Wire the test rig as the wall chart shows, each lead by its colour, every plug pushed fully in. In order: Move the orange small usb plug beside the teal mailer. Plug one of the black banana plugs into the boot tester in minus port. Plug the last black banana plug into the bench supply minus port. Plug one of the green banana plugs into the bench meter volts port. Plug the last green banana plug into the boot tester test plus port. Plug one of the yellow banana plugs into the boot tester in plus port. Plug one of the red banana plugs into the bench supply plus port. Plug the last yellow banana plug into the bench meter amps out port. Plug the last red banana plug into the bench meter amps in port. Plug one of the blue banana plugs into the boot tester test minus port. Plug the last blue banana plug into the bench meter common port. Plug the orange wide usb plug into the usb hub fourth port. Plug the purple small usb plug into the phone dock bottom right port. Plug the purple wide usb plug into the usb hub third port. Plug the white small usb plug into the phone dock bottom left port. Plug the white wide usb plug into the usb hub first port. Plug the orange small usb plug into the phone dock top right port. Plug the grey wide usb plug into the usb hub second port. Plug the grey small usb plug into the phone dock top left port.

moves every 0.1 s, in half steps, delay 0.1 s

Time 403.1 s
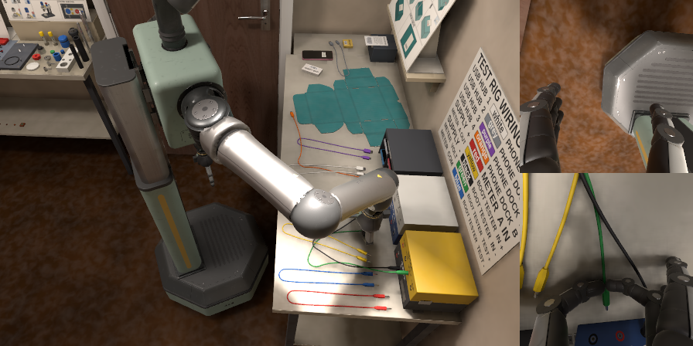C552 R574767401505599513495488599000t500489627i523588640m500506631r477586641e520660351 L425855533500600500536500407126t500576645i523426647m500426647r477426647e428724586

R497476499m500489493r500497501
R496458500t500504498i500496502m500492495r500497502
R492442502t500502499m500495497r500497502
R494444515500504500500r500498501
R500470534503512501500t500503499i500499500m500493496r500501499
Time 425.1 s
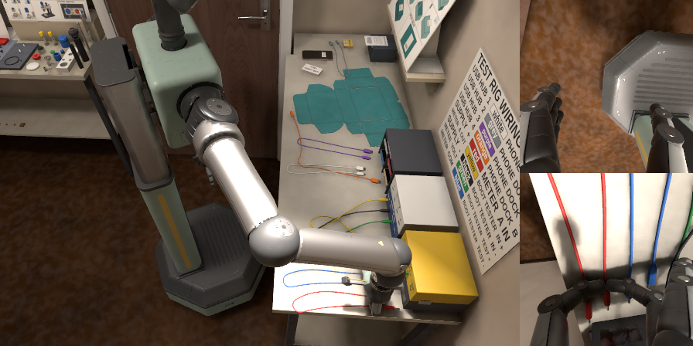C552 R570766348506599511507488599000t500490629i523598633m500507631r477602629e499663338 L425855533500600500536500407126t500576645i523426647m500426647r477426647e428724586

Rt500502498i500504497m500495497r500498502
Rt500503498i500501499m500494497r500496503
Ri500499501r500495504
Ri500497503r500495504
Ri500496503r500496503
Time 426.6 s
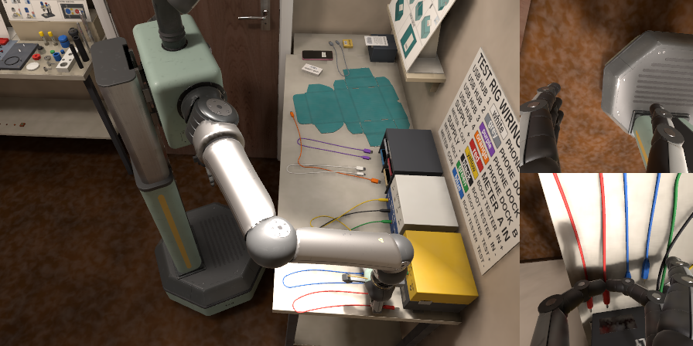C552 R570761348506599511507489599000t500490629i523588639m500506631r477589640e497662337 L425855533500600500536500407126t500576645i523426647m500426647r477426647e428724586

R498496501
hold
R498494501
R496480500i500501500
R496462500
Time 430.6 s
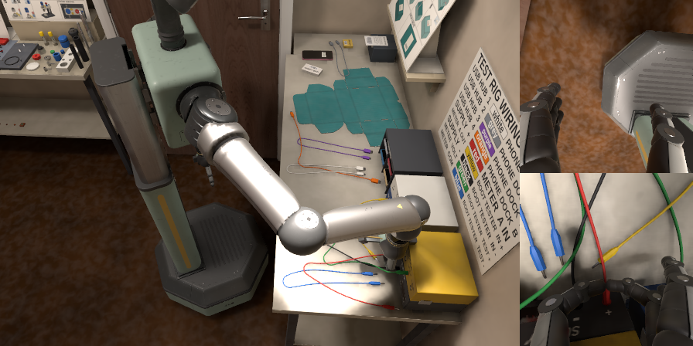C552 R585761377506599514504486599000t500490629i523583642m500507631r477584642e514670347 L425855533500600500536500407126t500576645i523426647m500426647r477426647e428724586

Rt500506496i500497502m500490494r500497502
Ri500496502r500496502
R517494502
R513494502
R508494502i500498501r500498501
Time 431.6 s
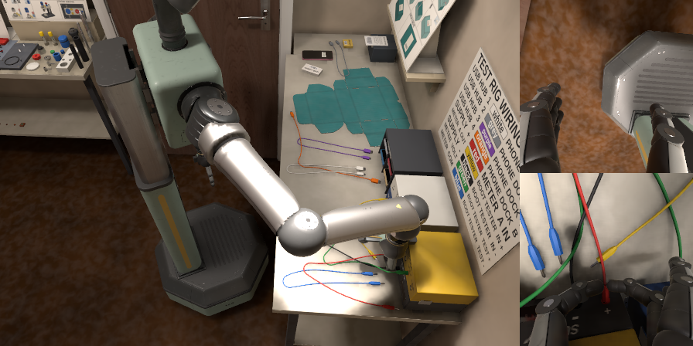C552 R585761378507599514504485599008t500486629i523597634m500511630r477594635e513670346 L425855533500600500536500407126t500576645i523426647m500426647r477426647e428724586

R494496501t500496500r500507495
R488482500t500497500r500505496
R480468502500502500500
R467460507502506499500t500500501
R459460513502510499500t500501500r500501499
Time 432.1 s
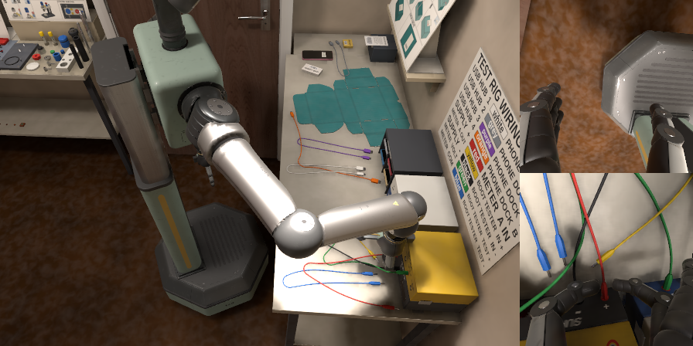C552 R581755378508599515506485599015t500482629i523602629m500515631r477602630e509667343 L425855533500600500536500407126t500576645i523426647m500426647r477426647e428724586

R465468515501520497500
R477476517503530496500
R484480520503534496500
R487478521503536496500
R485476522505536497500
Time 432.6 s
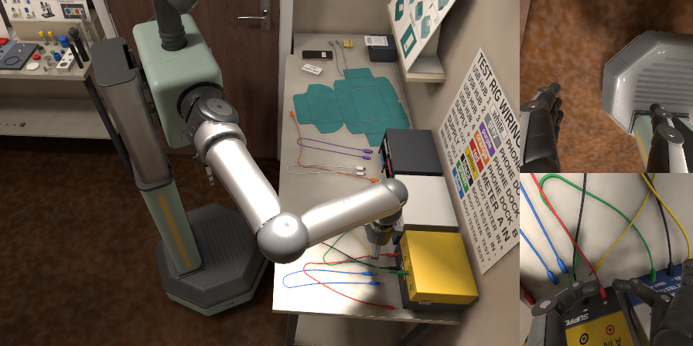C552 R575749383515598513532483593014t500483629i523602629m500515631r477603629e502663339 L425855533500600500536500407126t500576645i523426647m500426647r477426647e428724586

R484478520504532495500
R486482517503526496500
R491486512502518499500
hold
R499496503500502500500
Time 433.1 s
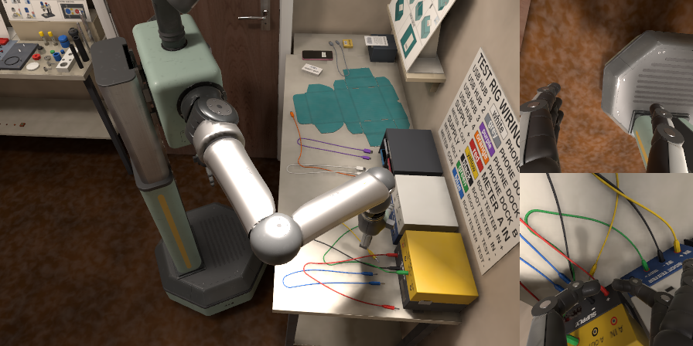C552 R573745386519597512550480584014t500483629i523602629m500515631r477603629e500661338 L425855533500600500536500407126t500576645i523426647m500426647r477426647e428724586

R498498501
hold
hold
hold
R499518498499502503500t500499500m500501500
R500540496497502506500
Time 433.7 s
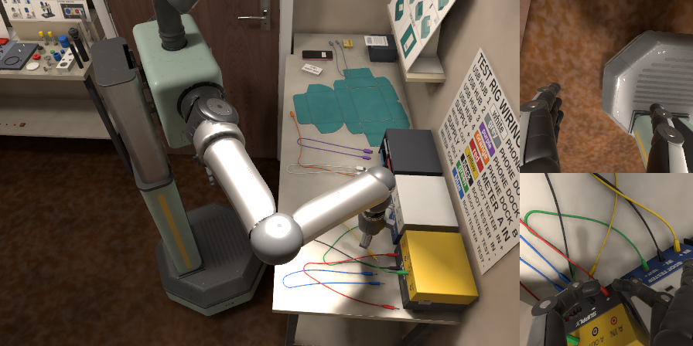C552 R573746386518598511551481584014t500483629i523602629m500515631r477603629e500661338 L425855533500600500536500407126t500576645i523426647m500426647r477426647e428724586

R501560493496502509500m500501500
R501570493494502510500
R501560493495502507500
R500544496
R496534497
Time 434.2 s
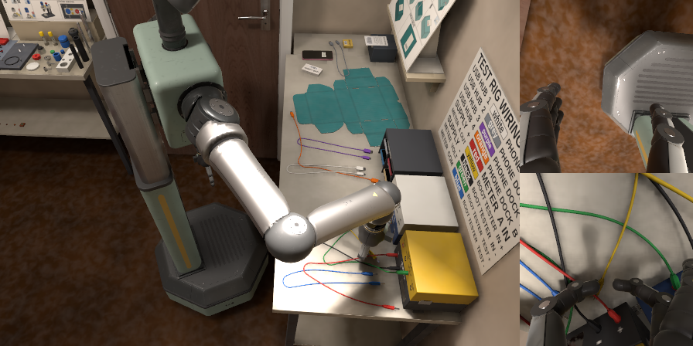C552 R574763384511599508554488584016t500482629i523602629m500516631r477603629e507667342 L425855533500600500536500407126t500576645i523426647m500426647r477426647e428724586

R497526499
R500514500e509500504
R498508501498500501500
Rt500501501m500498500r500497503
Rt500505501m500495500
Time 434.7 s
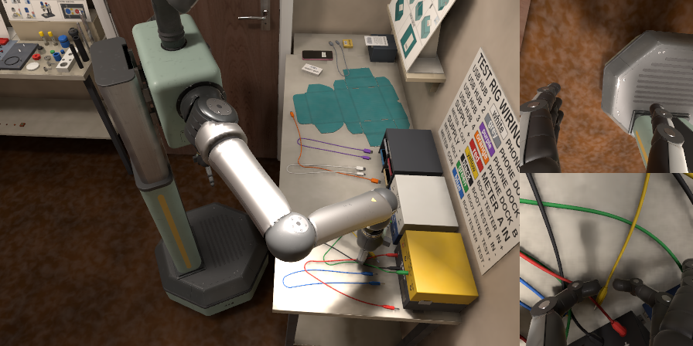C552 R574766384512599508554487583015t500483628i523602629m500516631r477606626e507667342 L425855533500600500536500407126t500576645i523426647m500426647r477426647e428724586

R498504501m500495500
Rm500495500
Rt500504500m500494499
Rm500495500
Rt500504500m500495500
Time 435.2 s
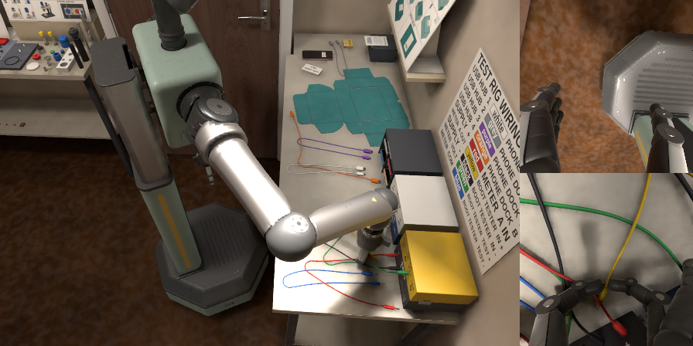C552 R574766384512599507554487583003t500487629i523603629m500508631r477606626e507667343 L425855533500600500536500407126t500576645i523426647m500426647r477426647e428724586

Rt500504500m500495500
Rt500504500m500495500
Rt500499500m500497499
R501504502t500502499i500499501m500495497
R503504501t500504498i500496503m500493496r500494506
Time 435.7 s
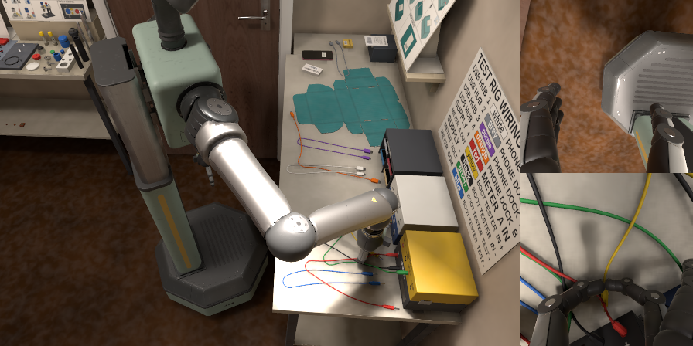C552 R574766384512599508554487583000t500489629i523602629m500505631r477606626e507667342 L425855533500600500536500407126t500576645i523426647m500426647r477426647e428724586

Rt500505498i500494505m500493495r500492507
Ri500494505m500492495r500492507
R500504500i500494505m500493495r500490508
Ri500494505r500490509
Rt500504498i500494505m500494496r500497502
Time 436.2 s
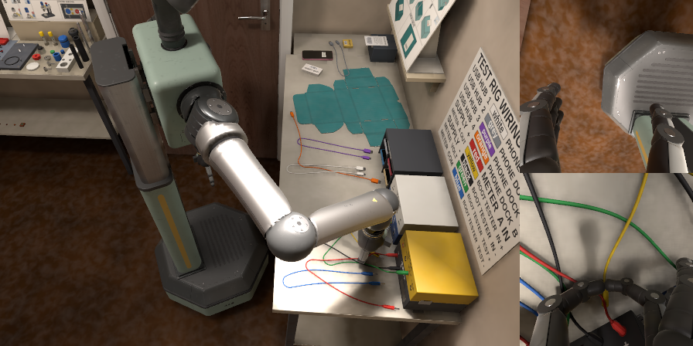C552 R574766384512599508554487583000t500489629i523597634m500505631r477592638e508668343 L425855533500600500536500407126t500576645i523426647m500426647r477426647e428724586

Ri500493505r500501499
hold
Ri500496503r500499501
Ri500496502
Ri500497502r500499500
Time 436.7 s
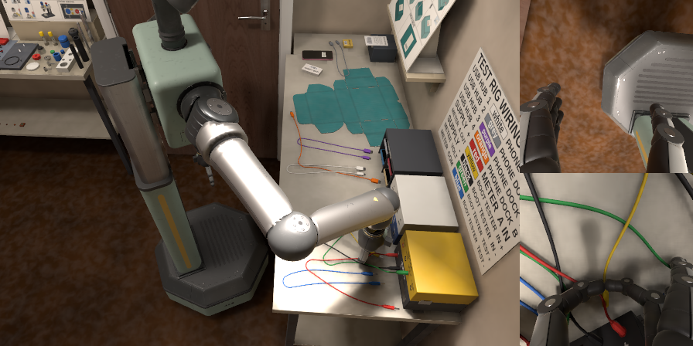C552 R574766384511599507554488583000t500489629i523592637m500505631r477593638e508668343 L425855533500600500536500407126t500576645i523426647m500426647r477426647e428724586

Ri500498501r500503498
Rr500503498e498508501
Rr500500499
Ri500499500r500501499e496514500
Rr500501499
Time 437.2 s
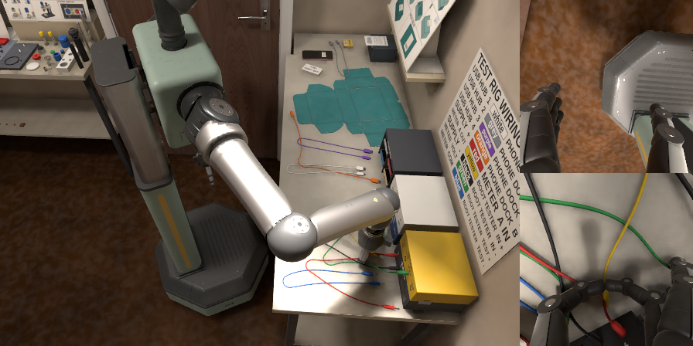C552 R574766384512599507554488584000t500489629i523592637m500505631r477593637e508670343 L425855533500600500536500407126t500576645i523426647m500426647r477426647e428724586

Rr500498501e498514501
R498504501i500500501r500497502
Re496516500
hold
Re496522502
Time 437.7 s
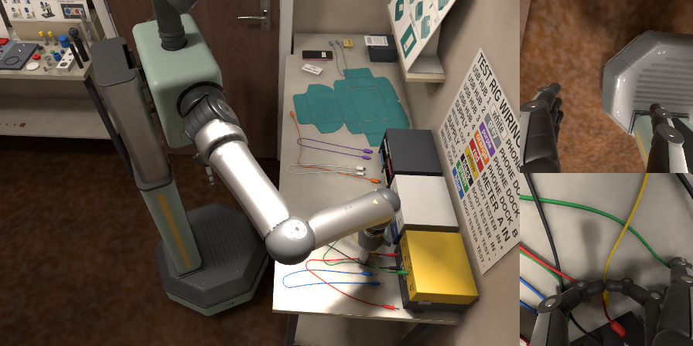C552 R574766384512599507553488584000t500489628i523593637m500505631r477592638e507672343 L425855533500600500536500407126t500576645i523426647m500426647r477426647e428724586

Ri500501499
Re494524501
Rt500503499e495528503
Ri500499501e495528503
R498502501502496499500i500498501
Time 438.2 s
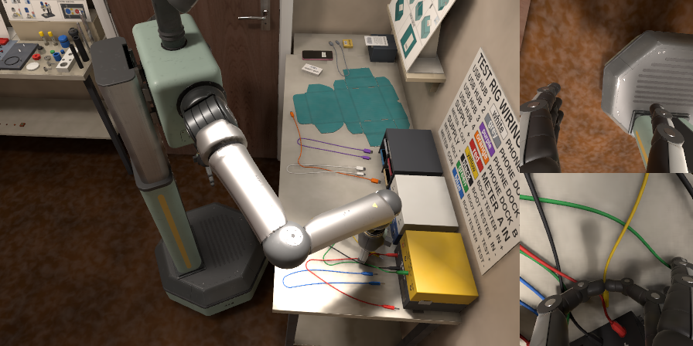C552 R574766384511599507553488584000t500489628i523593637m500505631r477591638e505678343 L425855533500600500536500407126t500576645i523426647m500426647r477426647e428724586

R496500500502490499500i500499501
R492496502502482499500
R489490501502472499500i500499501
R486486503503466501500i500501499
R484484504502464499500r500499501
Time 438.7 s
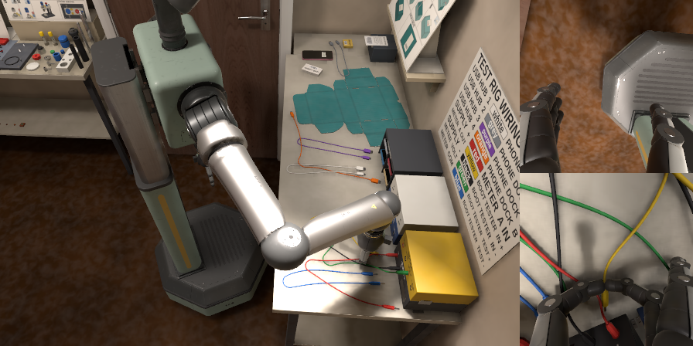C552 R572765384510599511535487593000t500489629i523592638m500505631r477591638e504676342 L425855533500600500536500407126t500576645i523426647m500426647r477426647e428724586

R484476504502466499500i500500499r500497502
R481462503500468500500i500497502
R482442496498472501500i500496503
R481424483495476503500i500496503r500499500
R487432480495484503500i500496502r500498501
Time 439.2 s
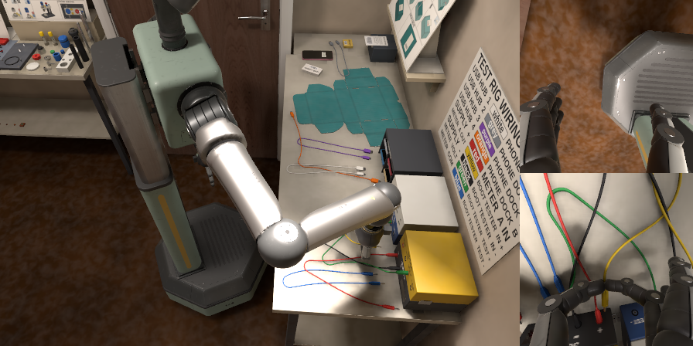C552 R568752383506599511508488599000t500489629i523590639m500505631r477588640e502666340 L425855533500600500536500407126t500576645i523426647m500426647r477426647e428724586

R492464486i500498501r500498501
R497486490498498501500i500498501
R498492492498498501500i500497502r500497501
R500490491i500496502r500497502
R498490492498498501500
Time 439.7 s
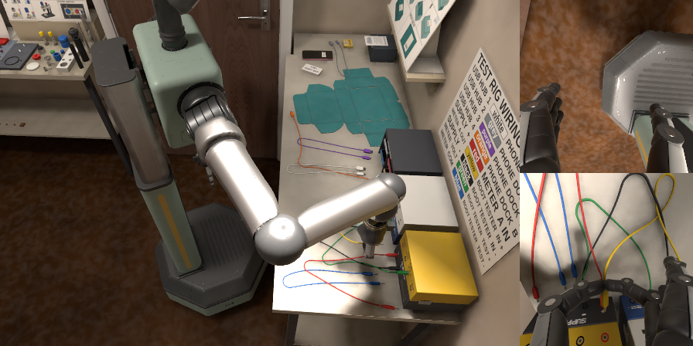C552 R568747380504599510504490599000t500489629i523585642m500505631r477584642e502663339 L425855533500600500536500407126t500576645i523426647m500426647r477426647e428724586

R498490492i500498501r500498501
R498492492498498501500
R498492492
R498492492498498501500i500499500
R498490492
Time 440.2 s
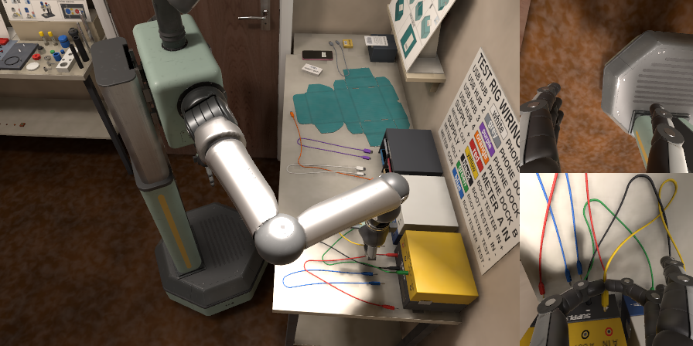C552 R568745377503600508502492600000t500489629i523583643m500505631r477582643e502663339 L425855533500600500536500407126t500576645i523426647m500426647r477426647e428724586

R498490492500498500500
R500490491500498500500
R495492487498500501500
R492492482
R494490481e495466498 Le502500499
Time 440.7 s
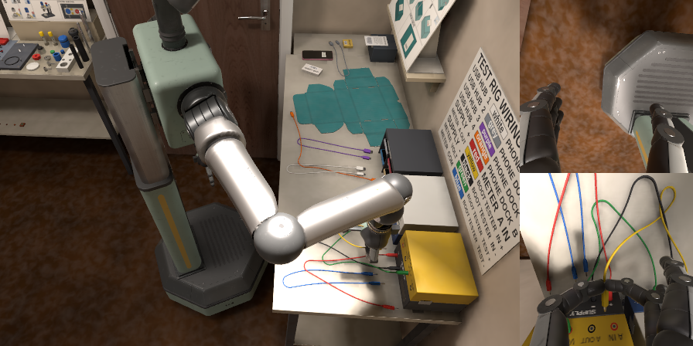C552 R567743374503600508501492600000t500489629i523582643m500505631r477582643e501660339 L425855533500600500536500407126t500576645i523426647m500426647r477426647e428724586

R499490489498498501500e502462504
R505494497498496501500e515458510
R521500484e524442519
R533510468e529444523
R537512473
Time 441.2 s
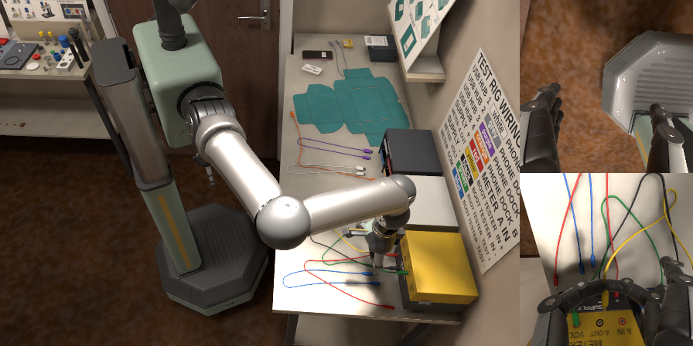C552 R572743369502600507500493600000t500489629i523582643m500505631r477582643e505647342 L425855533500600500536500407126t500576645i523426647m500426647r477426647e429724586

R532510487i500501500
R517504498r500501500
hold
R498496501
Ri500499500r500499500
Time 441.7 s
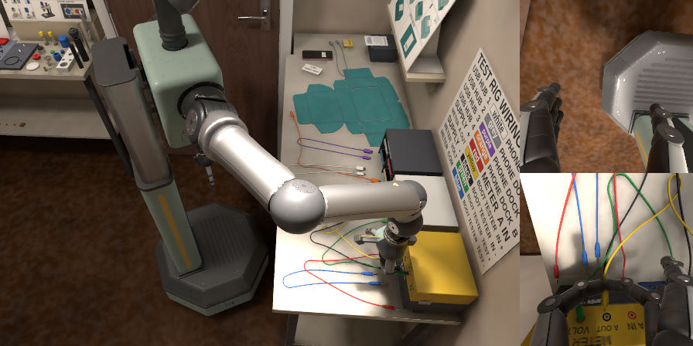C552 R577745368502600507499493600000t500489629i523583643m500505631r477584643e509644345 L425855533500600500536500407126t500576645i523426647m500426647r477426647e429724586

hold
R500498500
R506494503
R514492504
R513498502
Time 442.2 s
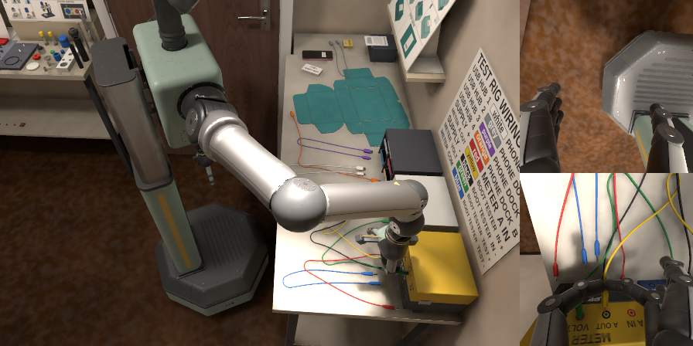C552 R579744368502600507499493600000t500489629i523582643m500505631r477582643e511642347 L425855533500600500536500407126t500576645i523426647m500426647r477426647e429724586

R510502501
R507502501
R509502500
R511496499
R515490499
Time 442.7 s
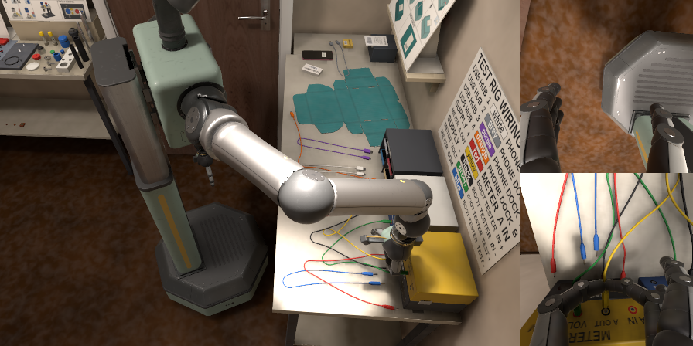C552 R581745368501600507499493600000t500489629i523582643m500505631r477582643e514641349 L425855533500600500536500407126t500576645i523426647m500426647r477426647e429724586

R518490499i500502500r500501500
R519494501t500504498m500493496
R523494501m500492495
R528494501t500505497i500499500m500491494
Rt500506497i500500499m500490494
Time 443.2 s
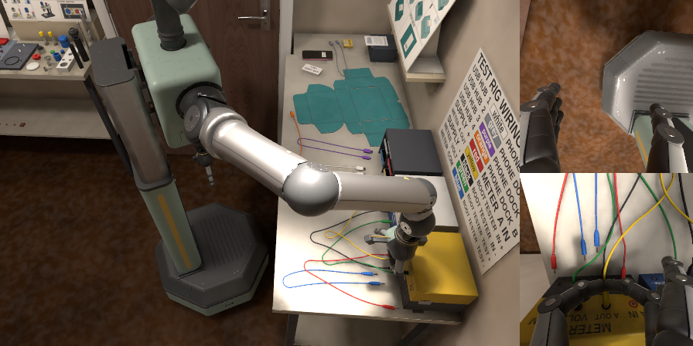C552 R584745368501600507500493600000t500489629i523584643m500505631r477584642e517640352 L425855533500600500536500407126t500576645i523426647m500426647r477426647e429724586

R516496500t500506496i500499500m500489493r500499500
Rt500507496i500498501m500488493r500498501
Ri500497502m500487492r500497501
hold
R510496501i500497502r500497502
R504496500i500498501m500488492r500499501
R503496501t500504497i500505497m500494495r500506497
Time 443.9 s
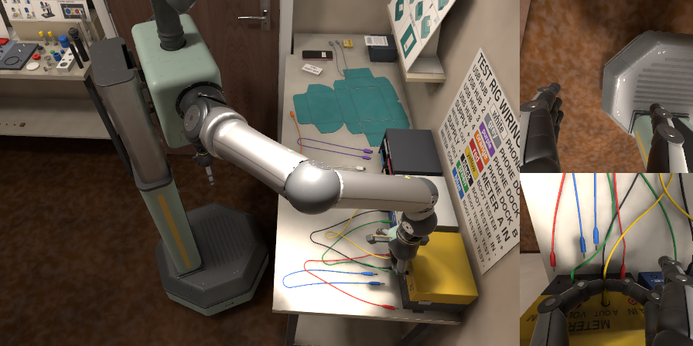C552 R584745368501600507500493600000t500489629i523580644m500505631r477580644e517640352 L425855533500600500536500407126t500576645i523426647m500426647r477426647e429724586

R500496500t500498499i500516490m500503498r500514492
R498496501t500495500i500519488m500509500r500519488
Rt500494500i500515489m500510500r500517488
R494496501t500495500i500509492
R491492500m500503500
